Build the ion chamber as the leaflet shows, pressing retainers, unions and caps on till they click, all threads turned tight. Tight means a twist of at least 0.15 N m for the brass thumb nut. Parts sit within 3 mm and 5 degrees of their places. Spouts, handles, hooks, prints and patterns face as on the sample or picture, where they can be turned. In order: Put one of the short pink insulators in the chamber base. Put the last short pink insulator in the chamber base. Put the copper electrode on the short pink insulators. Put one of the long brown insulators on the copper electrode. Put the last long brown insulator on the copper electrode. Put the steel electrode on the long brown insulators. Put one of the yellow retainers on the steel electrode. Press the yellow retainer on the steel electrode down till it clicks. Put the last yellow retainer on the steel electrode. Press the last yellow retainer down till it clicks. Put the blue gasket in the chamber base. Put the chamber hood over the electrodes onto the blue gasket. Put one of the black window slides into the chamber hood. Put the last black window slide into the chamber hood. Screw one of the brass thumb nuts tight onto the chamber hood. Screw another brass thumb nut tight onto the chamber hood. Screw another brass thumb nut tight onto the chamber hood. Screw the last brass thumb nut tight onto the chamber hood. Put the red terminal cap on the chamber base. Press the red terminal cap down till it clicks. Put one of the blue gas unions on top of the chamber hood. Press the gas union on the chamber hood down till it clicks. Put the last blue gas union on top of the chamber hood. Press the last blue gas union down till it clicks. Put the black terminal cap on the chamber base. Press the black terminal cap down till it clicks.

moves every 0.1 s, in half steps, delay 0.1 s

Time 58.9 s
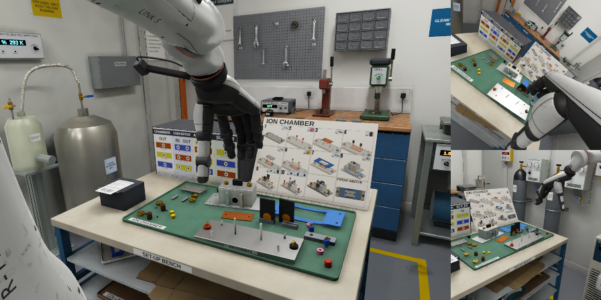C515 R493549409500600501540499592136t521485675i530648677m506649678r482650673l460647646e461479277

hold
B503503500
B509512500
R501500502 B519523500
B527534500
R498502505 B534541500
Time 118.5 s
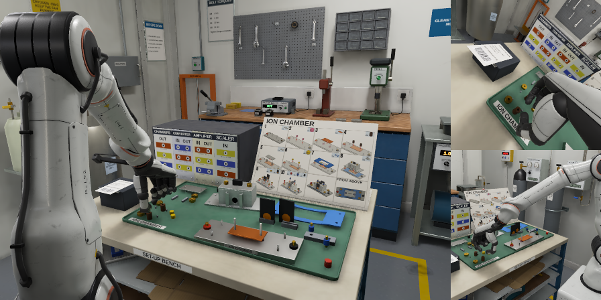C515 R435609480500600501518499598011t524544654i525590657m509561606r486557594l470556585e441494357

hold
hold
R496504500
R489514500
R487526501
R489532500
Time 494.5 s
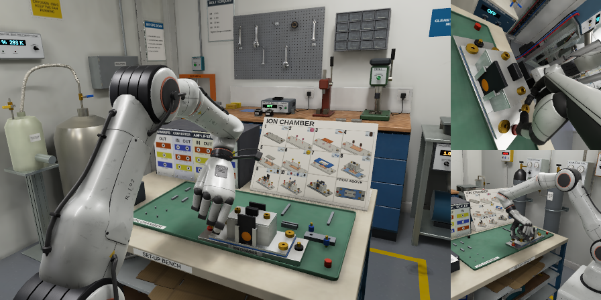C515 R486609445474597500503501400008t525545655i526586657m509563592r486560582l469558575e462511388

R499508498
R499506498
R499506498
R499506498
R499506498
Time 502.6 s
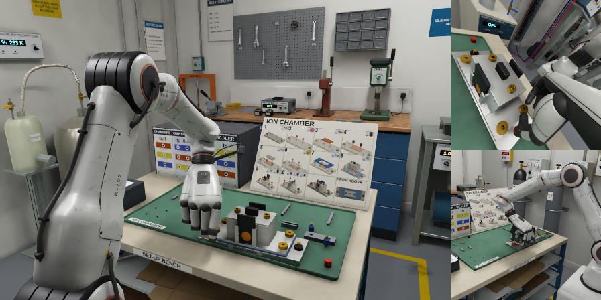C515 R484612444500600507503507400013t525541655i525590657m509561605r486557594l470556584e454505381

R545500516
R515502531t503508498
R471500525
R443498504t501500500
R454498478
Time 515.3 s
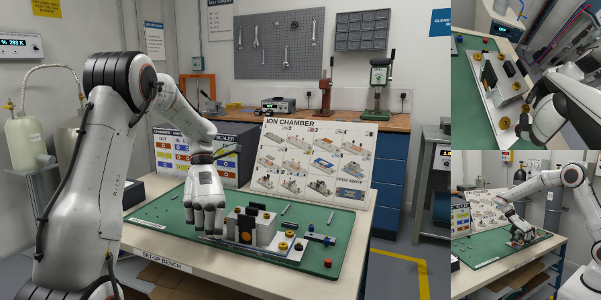C515 R487613446499600507517507402014t524542654i525593657m509561605r485557594l470556584e454505382

R499502498500474500500
R499500498500484500500
hold
hold
R500500496t500502500i500497500
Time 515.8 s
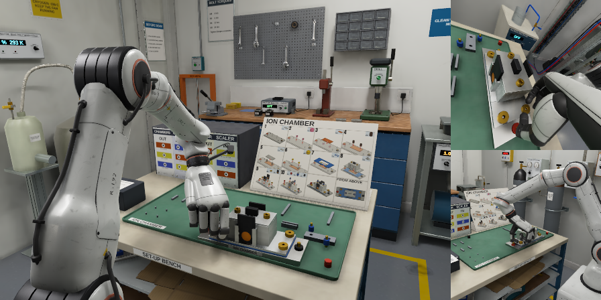C515 R487613446498600507534507406014t524541654i525593657m509561605r485557594l470556584e452504380

R500502494t500504499i500497499r500500499
Rt500503500i500498500r501500500
Rt500499500i500495500
hold
Ri501495500
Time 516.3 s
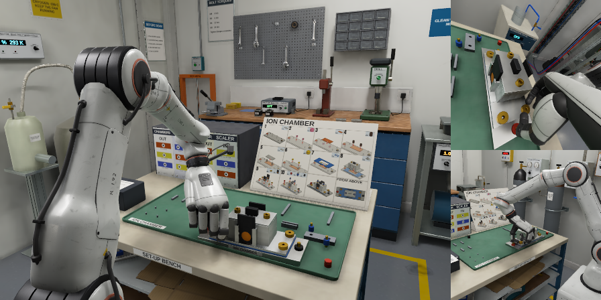C515 R487613445498600506534507406011t524542655i525588657m509561605r486557594l470556584e452503380

Ri501495500r499500500
Ri501495500
Ri500495500
Rt500507498i500496497m500501499r500501498l501500499
Rt501513496i501491495m500500496r500500496l501500496
R500500500499502498500t502518493i503486492m500500495r500500496
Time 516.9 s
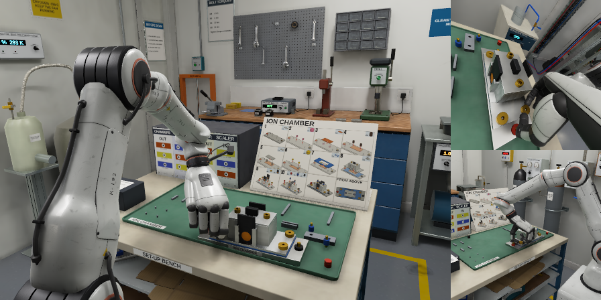C515 R487613445498600507534507406009t524542654i525583657m509561605r486557593l470556584e452503379

R499498498499512498500t502516494m500500495r500500496l501501496
R499498498500524500500t502516494i503485493m500500495r500500496l501501496
R499498498501530502500m500500496r500501496
R499498498503530501500m500500496r500501496l500501497
R499498498502530499500m500500496r500501496l500501497
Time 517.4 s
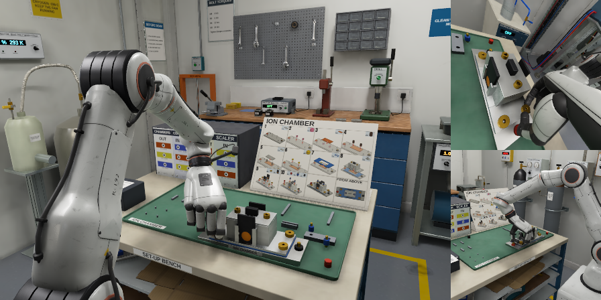C515 R486613445500600506519506402006t523545654i526582656m509562597r486557587l470557578e454505382

R499498498500530500500m500500496r500501496l500501497
R499498498500530500500m500500496r500501496l500501497
R499498498501530502500
R499500498501530502500m500502498r499502498l500501498
R499500498500528500500
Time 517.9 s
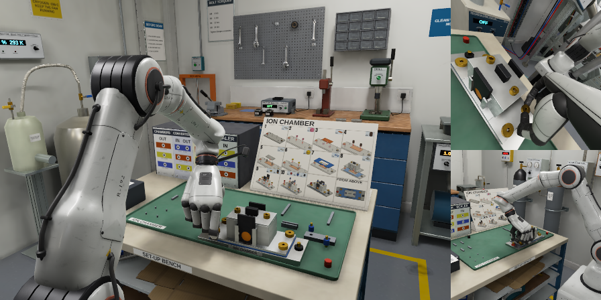C515 R486613446502600506491507401006t523545654i526582656m509562591r486558581l469559573e457507384

R499498498500518500500
Rt504516494m500501499r500502499
hold
hold
Rt502508497i501493497
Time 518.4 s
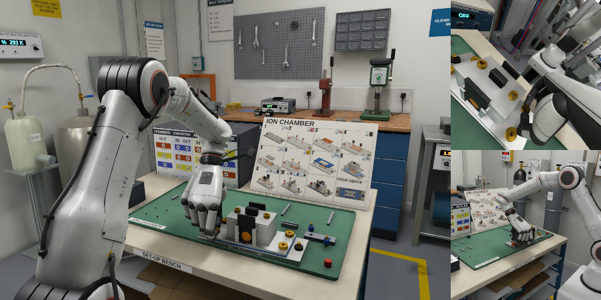C515 R486613446502600506477506403007t523545654i526582656m509564589r486561579l469560572e459508385

Rt499500500i500499500m500500501r500499500
Rt500499500i500501500
Rt500499500i500501500
Rt501499499i500502499
Rt500498499i500502499
Ri500502500
Ri500501500
Rt501501500i499503500m500498505r500500504l501497503
Rt501503501i499503500m500499508r500498505l501497508
Rm500500508r500498510l500498506
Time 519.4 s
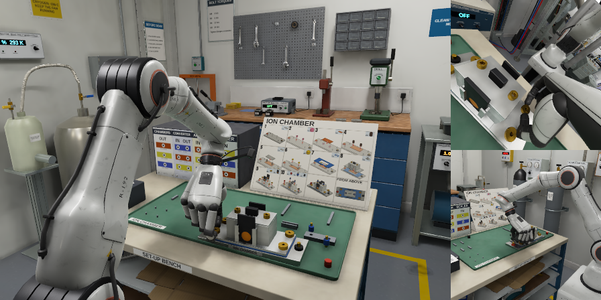C515 R486613446502600506477506403013t523541654i526587656m509564591r486560580l469559573e458508385

Rm500500508l500499503
Rt501502500m500499506r500499506l501500502
R501498497502492499500l501500502
R502496499502476499500l501500502
R494494496501468502500t501502500l500500502
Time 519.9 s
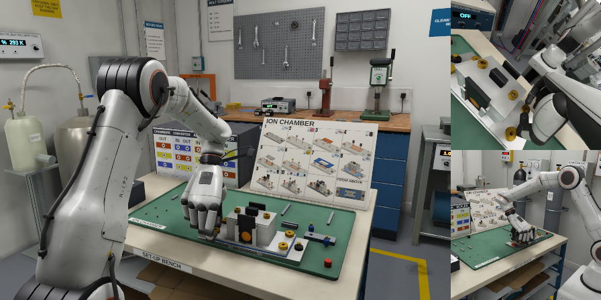C515 R486613446502600507480507402011t524543655i525589656m509562603r486557591l470556580e458508384

R482496488501466502500l500500502
R493498483500474500500
R524498490
R538500504t500504498
R527502517
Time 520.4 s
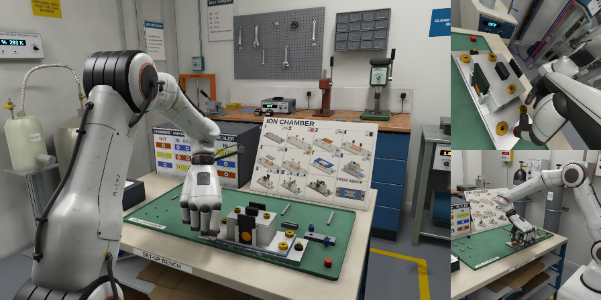C515 R486612444500600507503507400013t523541656i525589656m509562603r486557592l469556582e455505382

R495500519t502504498
R463498511t501501500m500500501r500500501l501499501
R458498492t500499501
R476498478502500499500
R510498476m500500501l500500501
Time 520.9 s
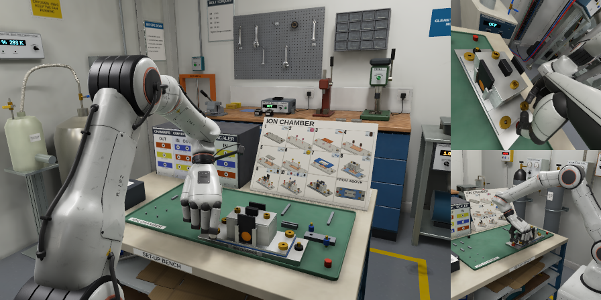C515 R484613447500600507503507400009t525545654i525590657m509562604r486557592l470555583e455506384

R540498486t500499500r499500501
R542498502m500500501
R527500517
R495500519t502504499
R465498510t500501500
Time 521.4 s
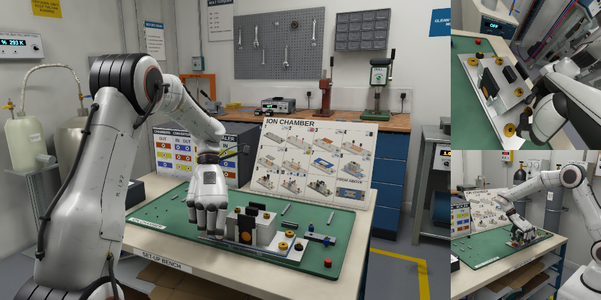C515 R489613446500600507503507400011t524543655i525589656m509562605r486557593l470555584e457507384

R458498493i499500500
R474498478
R507498475i500498500
R539498484i500499500
R542498502m500500501
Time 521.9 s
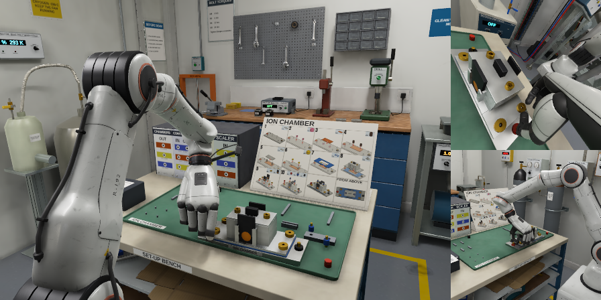C515 R484613445500600507503507400011t523543655i525590657m509562605r486557593l470555584e454505382

R527500517t503503499
R495500519t503504499
R463500511t501501500
R465498495502494499500t500497500i500503500
R493498488502482499500i500501499
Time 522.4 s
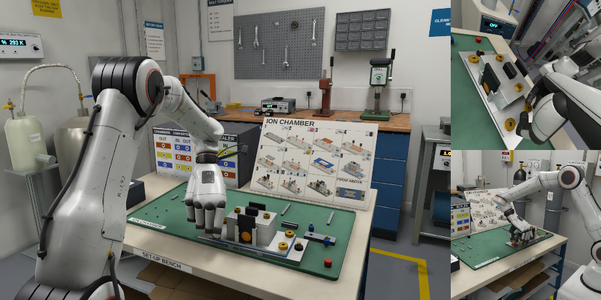C515 R487613448500600507503507400011t525545655i524592657m509562606r486557593l470555584e456507385

R514500488500476500500
R511498491500474500500
R505498496500472500500
R499502498500472500500
R499502498500480500500
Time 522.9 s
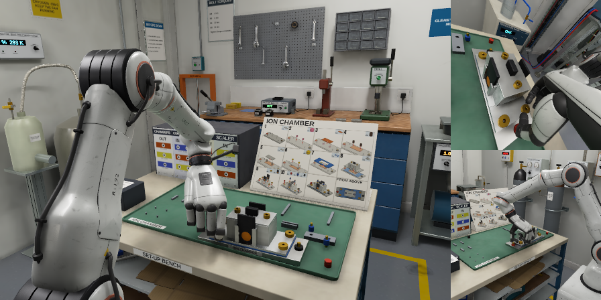C515 R486613446499600507524507403015t525541655i525593656m509562606r486557593l470555584e453504381

R499500498500490500500
Ri500500501
hold
hold
R502498495499500498500t500501500
R503498492t500504499i500497499m500500498r500500499l500500499
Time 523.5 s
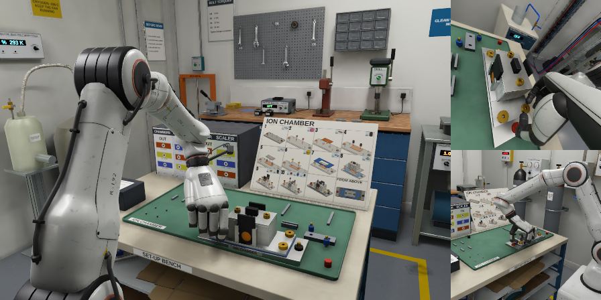C515 R486613446498600507533507406015t525541655i525592656m509562606r486557593l470555584e452504380

R502498495t501509497i501492497m500500495r500501496l501501497
Rt501514495i502487494r500500496l501501496
Rt501515494i502488494m500500495r500500496l501501496
Rt501515494i501491496m500500495r500500496l501501497
Rr500501496l501501497
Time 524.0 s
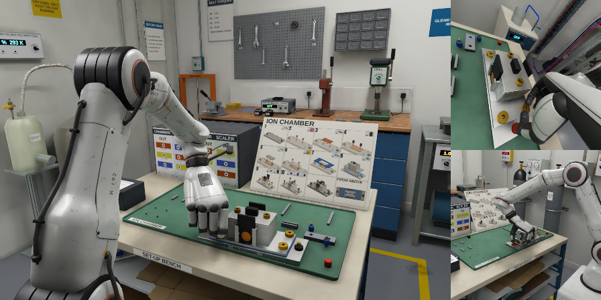C515 R486613446499600506534506406006t525546653i526585653m509562600r486557589l470557580e452504380

Ri502490496m500500496r500501496l500501497
R501498493500512500500m500500496r500501496l500501497
R500498494500526500500m500500496r500501496l500501497
R500498496500532500500m500500496r500501496l500501497
R500498496503532501500
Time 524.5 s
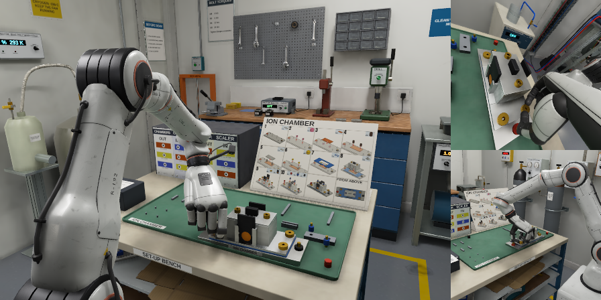C515 R486613446500600506526506404005t524546654i526584654m509562593r486558583l469558575e453504381

R500500494503532501500t503514494m500502498r500502498l500501498
R500500494500532500500
R498500496500532500500
R498500496501532502500t504515494m500501499r499501499
R498500496501532502500
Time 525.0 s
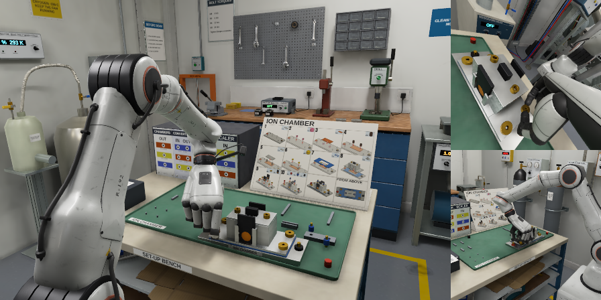C515 R486613446502600506498506400007t523546654i526584654m509564590r486560580l469560572e456506384

R498500494501530502500
R500500494503520501500
hold
hold
R499498498t504511496i501493497
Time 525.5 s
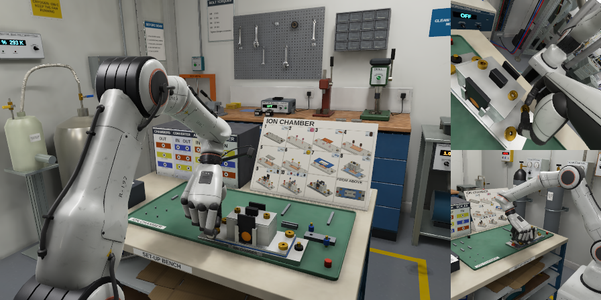C515 R486613446502600507478507403007t523546654i526584654m509564589r485561579l469560572e458507384

R500498500500498500500t501504499i500497499
R500498500500480500500t500499500i500500499
R502498499500462500500t500498500i500501500
R502498499501454502500t500498500i500502500
R502498499501450502500t500497500i500502500
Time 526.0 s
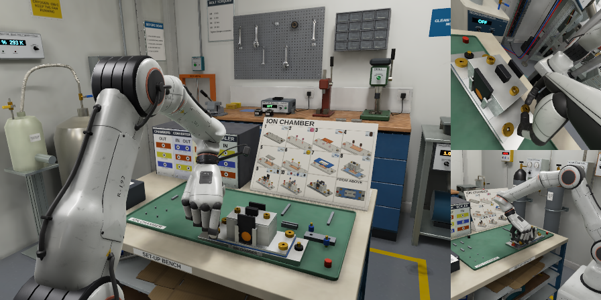C515 R486613446501600507497507400009t523545654i526586655m509564589r485561579l469560572e457507384

R501500497500450500500t500497500i500503500
R499500498499456498500
R499500498499472498500
R499500498500490500500t500499500m500499502r500499501l500499501
Ri499501500m500498505r501499502l500498503
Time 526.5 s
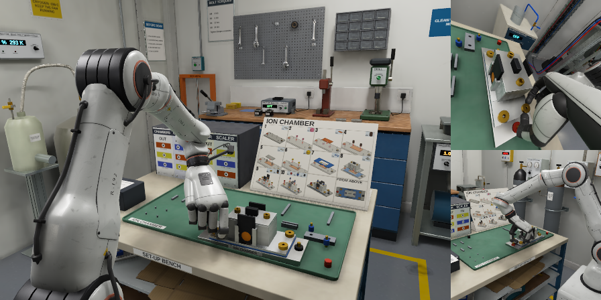C515 R486613446498600506533506406014t523542654i526590655m509564589r485561579l469560572e452504381

Rm500499505r501499502
R501498497r500499503
Rt501500500i500501501m500499506r499499506l502498504
R501498497502500499500t502502500i500500501m500499512r499498512l502498510
R501498493t502504499m500499509r500499509l501498508
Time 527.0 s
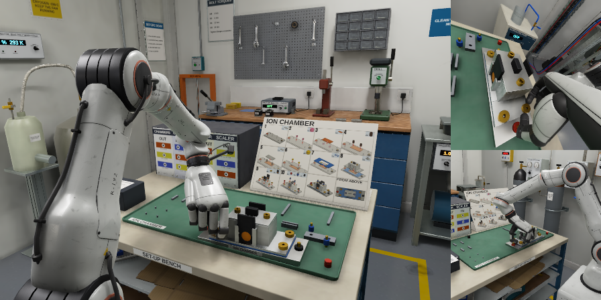C515 R486613446498600506533507406014t523541654i525591655m509562597r486558586l469556577e452504381

R502496490501498497500t501502500i500499501m500500506r500499506l500500505
Rt501503499i500497499m499500500r500500501l500500501
R500498496t501507498i501494498m500500496r500500496l501501497
Rt501509497i501492497
Rt501510496i501493497m500500495r500500496l501501496
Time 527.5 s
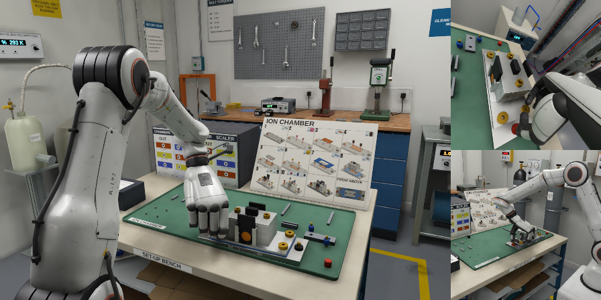C515 R487613445499600507534507406009t525544654i526587655m509561602r486557591l470556582e452503379

Rt501514494i501491495m500500495r500500496l501501497
R502498495500508500500r500501496l501501497
R500498496501520502500t501516494i502489495m500500496r500501496l500501497
R500500496501528502500m500500496r500501496l500501497
R500500494500530500500m500500496r500501496l500501497
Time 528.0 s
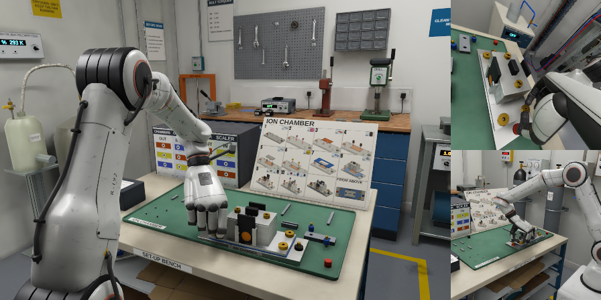C515 R487613446499600507525507403006t523546654i526585654m509562595r486558585l470558577e453504380

R500500494500532500500m500501496r500501496l500501497
R500500496501532502500t504516494m500501497l500501497
R500500496501532502500m500502498r499502498
R500500496500532500500
R498502496500532500500
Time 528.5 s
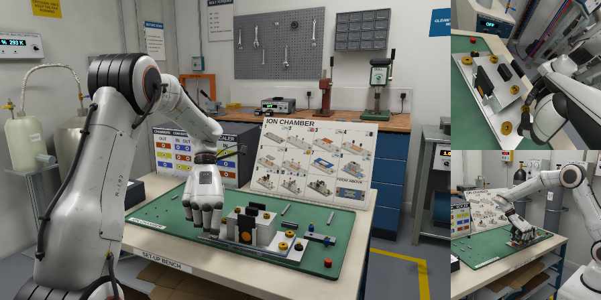C515 R487612446501600507497507400006t521546654i526584654m509563590r486560580l469559573e456506383

R498502496501532502500m500501499r500502499
R498502496501524502500
R498502496501512502500
Rt507516493i501490496
hold
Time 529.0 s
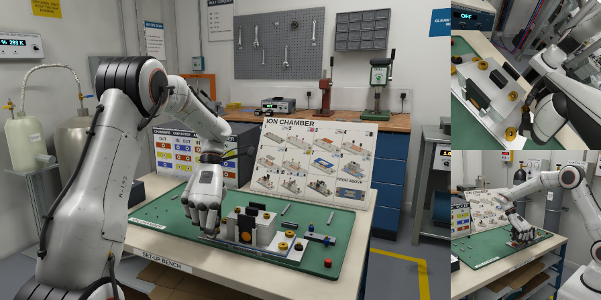C515 R487612446502600507478507403007t520546654i526584654m509564589r486561580l469559572e458507384

hold
R499500498t504508497i501495498
R501498497500498500500t499500500i501500500
R500500500500482500500t500499500i500501500
R501500502500464500500t500498500i500502500
R500500500500454500500t500497500i499502500
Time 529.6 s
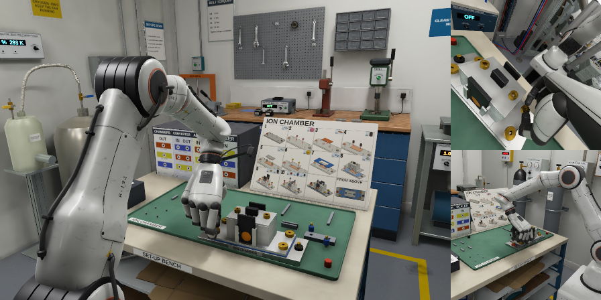C515 R487612446502600507484507402007t520546654i526585655m509564589r486561580l469559572e458507384

R501500497500450500500t500497500i500502500
R501500497500450500500t500497500i500503499
R501500497500454500500i500503499
R499500498500472500500i500501500
R499498498500490500500t501499500i499501501m500498505r500499502l500499502
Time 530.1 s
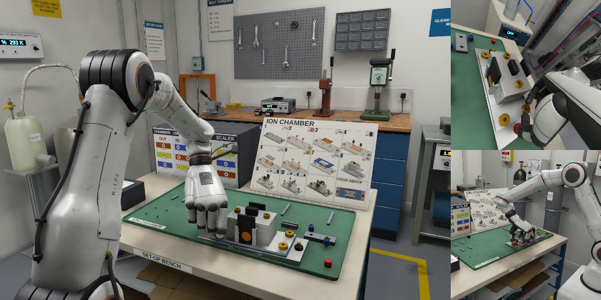C515 R487613446498600507528507404014t521542654i526589654m509564589r486561580l469559572e453504381

Rt502499501i499501502m500499508r500497508l500499505
Rt503500501i499502502m500499508r500498505l500498505
Rm500500509r500498509l501497507
Rm500499507r500498507l501498506
Rt501501500m500499507r500499507l501499506
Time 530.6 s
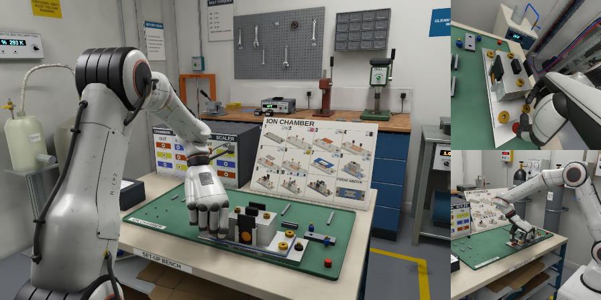C515 R487613446498600507533507406015t523541655i524592656m509563599r486559587l469557579e452504380

R500500494499498498500t501504499i500497499m500499503r500500502l501500503
R501500491t501502500i501498500m500500502r500500501
Rt500504500i500495500
Rt500499500i500496500
Ri500495500
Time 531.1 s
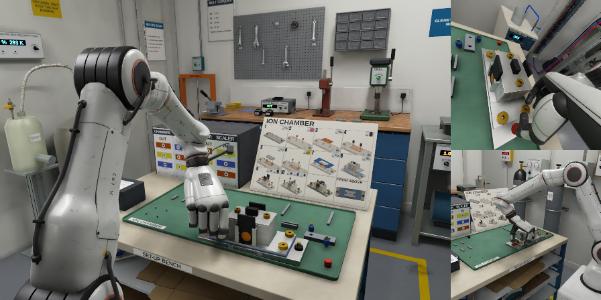C515 R487613445499600506534506406011t524543655i525590657m509562605r486557593l470556584e452503380

Ri500495500
Ri500495500
Ri500498500
Rt501507498i501495497m500500498r500500499l500500499
Rt501514495i502490494m500500495r500500496l500500496
Rt502518493i503486492l501501496
Rm500500495r500500496l501501496
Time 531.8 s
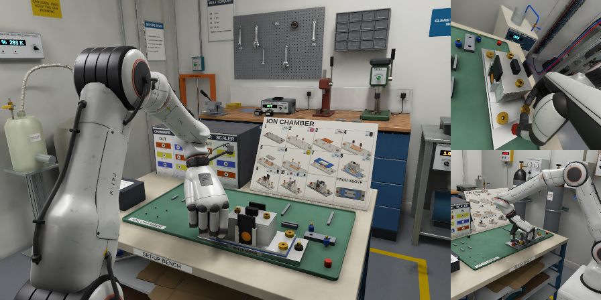C515 R487613445499600506534506406008t524543654i525583656m509562603r486557592l470556583e452503380

R500498496502512499500i503485493m500500496r500500496l501501497
R500498496502524499500t502516494m500500496r500500496l501501497
R498498496500532500500m500500496r500501496l500501497
R498500496500532500500m500500496r500501496l500501497
R498500496501532502500t504516493m500500496r499501496l500501497
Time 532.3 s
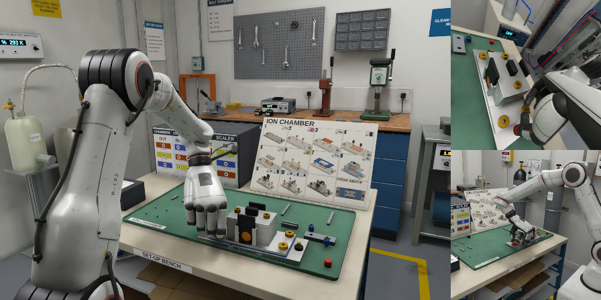C515 R487613445500600507520507402006t523545654i527583656m509562596r486557586l470557577e453505381

R498500496501532502500m500500496r499501496l500501497
R499500498500530500500
R499500498500530500500t506517493m500502498r500502498l500501498
R499500498501532502500
R499500498501530502500
